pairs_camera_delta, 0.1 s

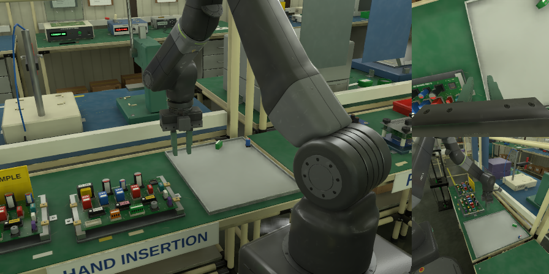R -68 37 1107, 0 91 41, 96 -11 25, 29. Camera 588, -1 -91 -42

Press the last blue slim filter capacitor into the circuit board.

position x=+40 y=-14 z=+36 rotation rx=+0.4 ry=+1.6 rz=+0.1
